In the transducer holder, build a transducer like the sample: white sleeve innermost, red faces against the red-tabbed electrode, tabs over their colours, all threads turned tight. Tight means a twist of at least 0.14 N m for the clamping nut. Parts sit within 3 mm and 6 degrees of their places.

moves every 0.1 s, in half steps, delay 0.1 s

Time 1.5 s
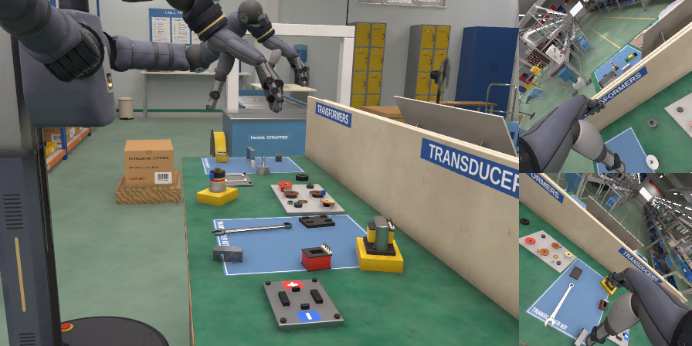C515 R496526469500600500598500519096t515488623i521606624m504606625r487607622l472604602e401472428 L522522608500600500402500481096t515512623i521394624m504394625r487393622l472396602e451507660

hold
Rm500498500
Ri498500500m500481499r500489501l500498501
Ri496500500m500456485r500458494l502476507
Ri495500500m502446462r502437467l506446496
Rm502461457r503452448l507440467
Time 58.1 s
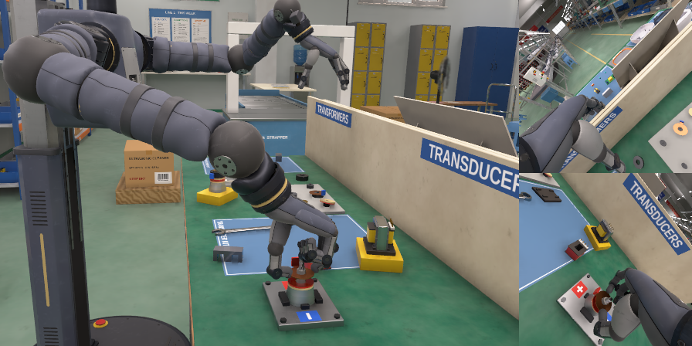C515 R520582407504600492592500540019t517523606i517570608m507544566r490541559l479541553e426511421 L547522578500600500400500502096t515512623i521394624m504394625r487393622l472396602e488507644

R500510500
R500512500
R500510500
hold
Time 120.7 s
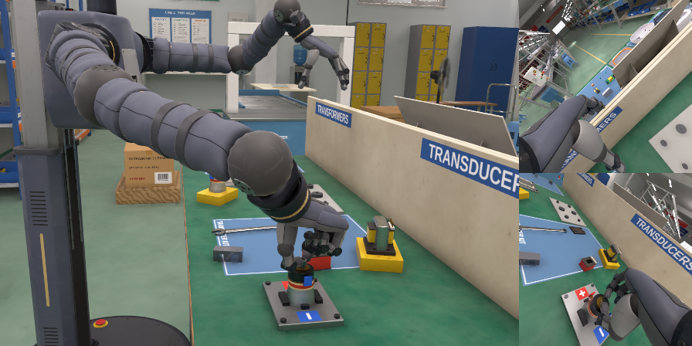C515 R521577408503599516570487570002t518534606i519558608m506545563r490542556l478542551e446520430 L547522578500600500400500502096t515512623i521394624m504394625r487393622l472396602e488507644

hold
R500504500500522500500i501492495r500501500e452488473
R499504498500544500500
R495504498500562500500t501507497
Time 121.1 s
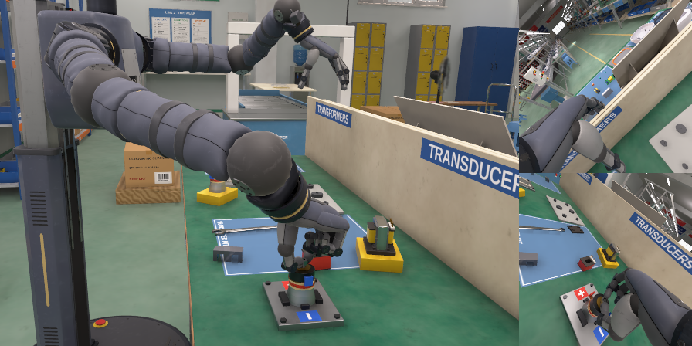C515 R521577407504599515578487562002t518534606i519558608m506545563r490543556l478542551e437518425 L547522578500600500400500502096t515512623i521394624m504394625r487393622l472396602e488507644

R496504497500576500500
R495504498500574500500
R495502498499560498500
R497502499499548498500
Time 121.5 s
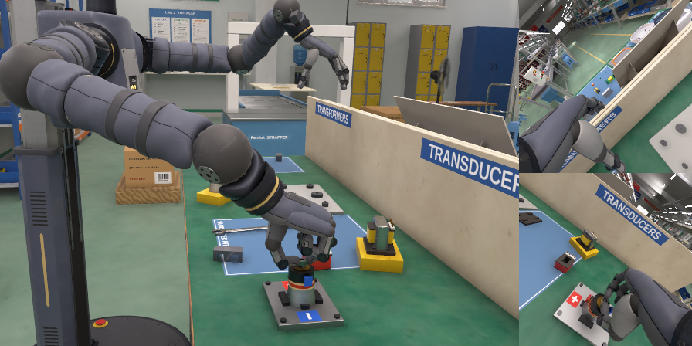C515 R521578407511599510598488515002t518534606i518558608m506545563r490543556l478542551e420511420 L547522578500600500400500502096t515512623i521394624m504394625r487393622l472396602e488507644

R497502499502544499500
R497502499502544499500
R498502501500544500500
R496502502500542500500
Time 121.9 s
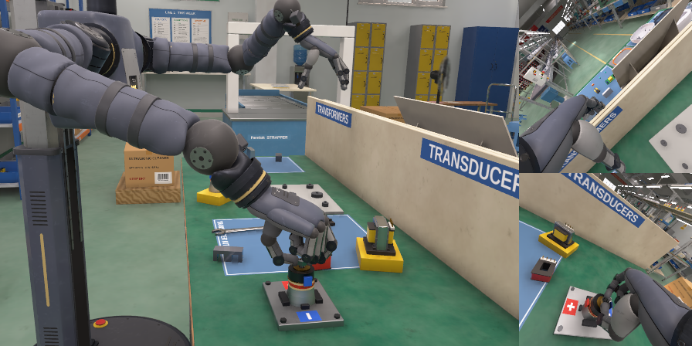C515 R520578407514599506597487482002t518534606i518558608m506545563r490543556l478542551e415508419 L547522578500600500400500502096t515512623i521394624m504394625r487393622l472396602e488507644

R496502500500542500500
R498502501500544500500
R498502501500552500500
R498502501500564500500
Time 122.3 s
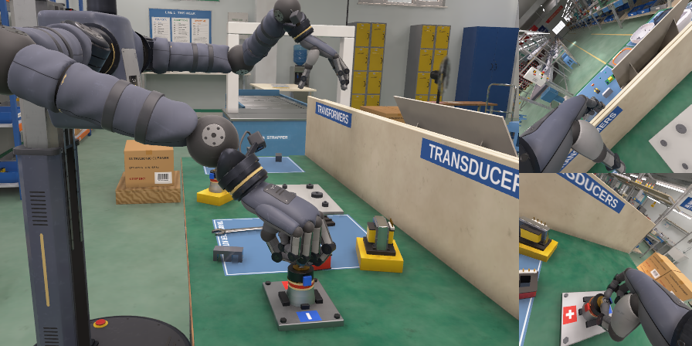C515 R520578407515599501586487451002t518534606i518558607m506545563r490543556l478542551e415508419 L547522578500600500400500502096t515512623i521394624m504394625r487393622l472396602e488507644

R498502501500574500500
R498502501500584500500
R496500502500594500500e571532515
R498500501500598500500
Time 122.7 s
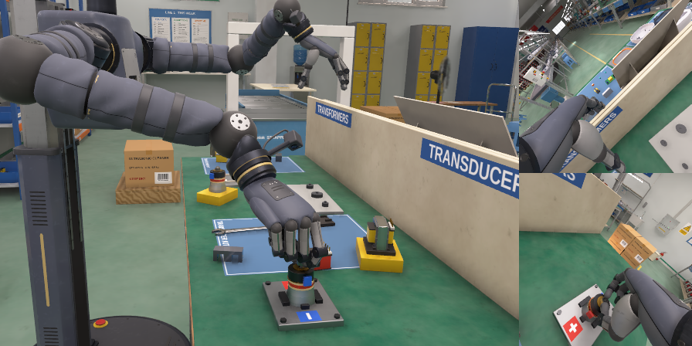C515 R519578407514599493544487411002t518534606i518558607m506545563r490543556l478542551e426513421 L547522578500600500400500502096t515512623i521394624m504394625r487393622l472396602e488507644

R499500503498598501500
R498500505499600503500e601532543
R500500504501598502500
R500500504501582502500
